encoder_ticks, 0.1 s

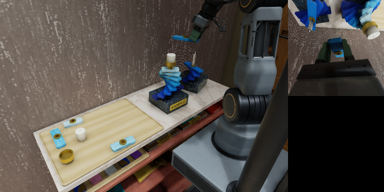R joints 37 8 94 18 68 -60, 453 -227 330, 32 12 -94, -30 95 2, 35. Torso joints 451. Base. Camera -124 563 581, 66 -53 -53, -63 -78 -1
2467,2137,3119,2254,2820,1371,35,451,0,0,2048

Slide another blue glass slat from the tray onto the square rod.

2513,2209,3083,2254,2778,1383,1,451,0,0,2048
